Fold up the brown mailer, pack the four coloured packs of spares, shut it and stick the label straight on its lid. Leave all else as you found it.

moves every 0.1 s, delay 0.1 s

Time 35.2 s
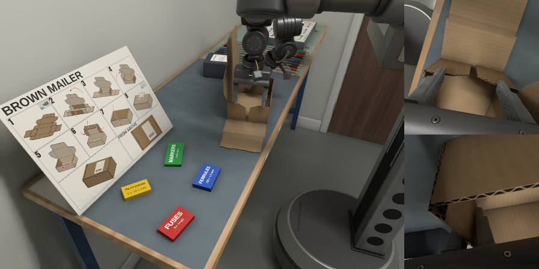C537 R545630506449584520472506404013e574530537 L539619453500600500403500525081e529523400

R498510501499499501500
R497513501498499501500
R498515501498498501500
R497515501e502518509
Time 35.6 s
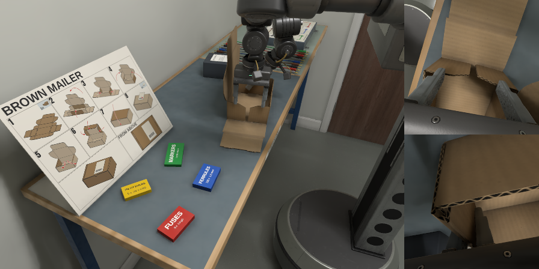C537 R545631506449585516473502404011e575531541 L539619453500600500403500525081e529523400

R497515501499498502500e504521511
hold
hold
hold
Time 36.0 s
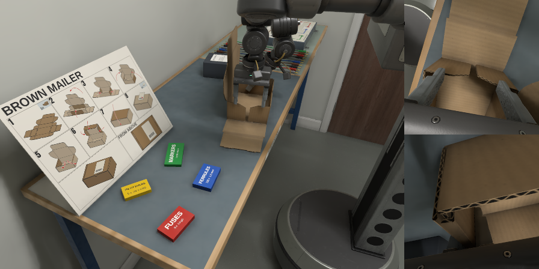C537 R546632506451586514473500404010e576534544 L539619453500600500403500525081e529523400

R496509501502498504497 L501500493500505500500
R496507501 L503490486500512500460
L502490477500523501460
L500496470500531501460
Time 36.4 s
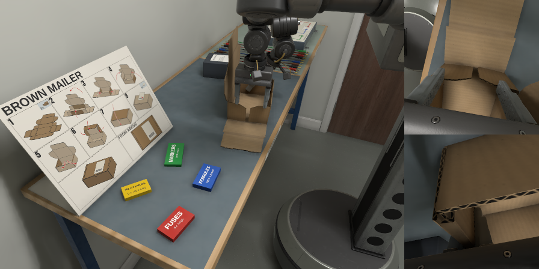C537 R546632506451586514474501403010e576533544 L540617448500600499408500540078e529521395

L500504466500536500460e502497469
L499506466500537499460e503497468
L497508467500538499460e504501469
L493510469500538500465e504502468
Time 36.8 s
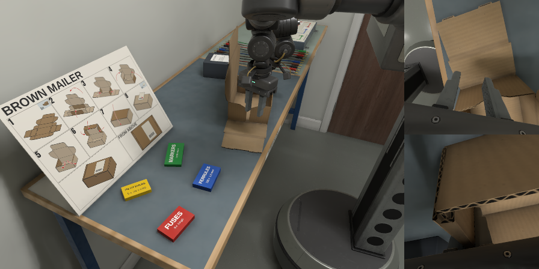C537 R546632505451586514474501403010e576533544 L540618434500600500439500579021e530520383

L489514472500538500500e504504474
L485517474500538500500e505508477
L483519476500538500500e505511479
L482519477500538500500e505510479
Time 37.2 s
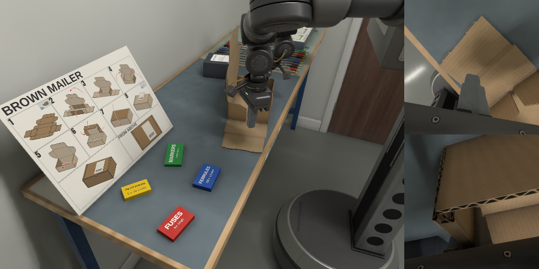C537 R546632505451586513474501403010e576533544 L535624424500600500487500599000e532523372

L483519477500538500500
L483519477500538500500e506515479
L482519477500538500500e506515480
L483518478500536500500
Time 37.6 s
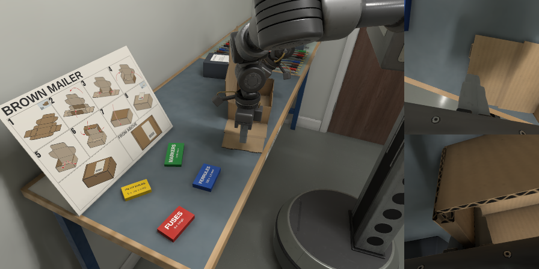C537 R546632505451586513475501403010e576533544 L528632414500600500538500592000e534528364

L489517487500524500500
L496514498
L499509504
L500505506
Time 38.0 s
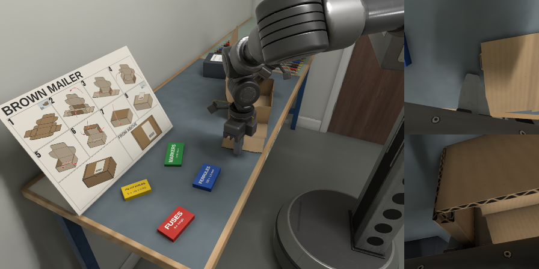C537 R546632505451586513475501403010e576533544 L526637411500600500557500582000e534531363

L501503508
L501501510
hold
L500500506
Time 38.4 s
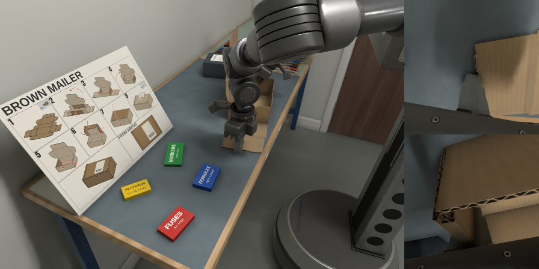C537 R546632505451586513475501403010e576533545 L526638413500600499556501583000e534531366

L500500506
hold
hold
L503496504501499500500
L506490504501498501500
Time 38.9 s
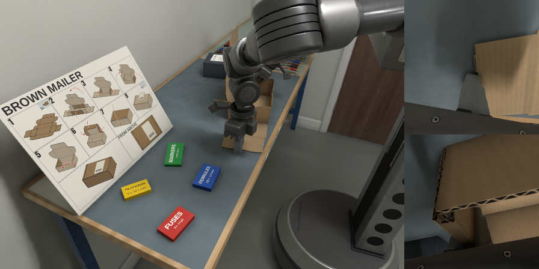C537 R546632505451586513475501403010e576533545 L526638413499600499556501583000e534531366

L506484505502499504500
L504481508504500509500
L503480512505499515500
L503480515507496520500
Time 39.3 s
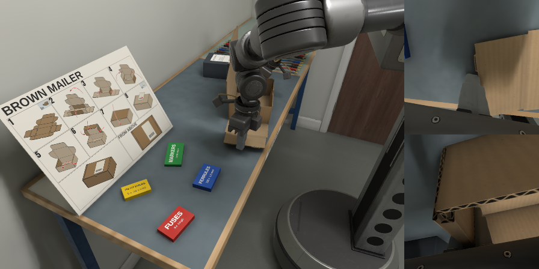C537 R545632505451586513476500403010e576533545 L528631413490599501554505584000e535527362

L504482518509490523500
L505486519512485523500
L506490519514482520500e489506530
L506492519515482516500e488503546
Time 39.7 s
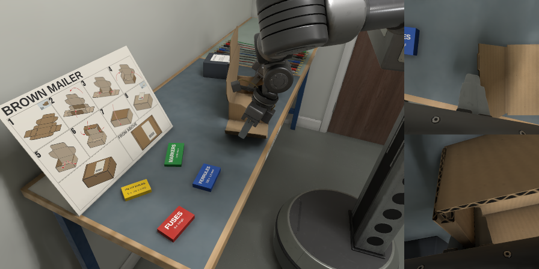C537 R545632505451586513476500403010e576533545 L529624419458591508538509592000e533528368

L506482524511487509500
L506471529506494503510
L505466531e498453566
L505468532500499500528e504450563
